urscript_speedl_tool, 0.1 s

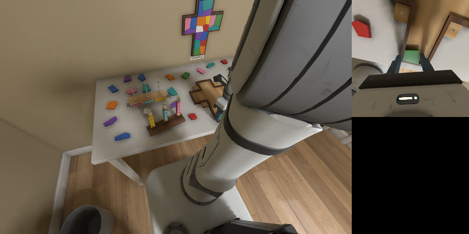R 208 503 363, 0 100 0, 81 0 59, 51. Camera 527, 0 82 57, 100 0 0

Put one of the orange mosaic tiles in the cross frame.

speedl(in_tool([0.000, 0.000, -0.040, 0.00, 0.00, 0.00]), a=5)
rq_move(118)
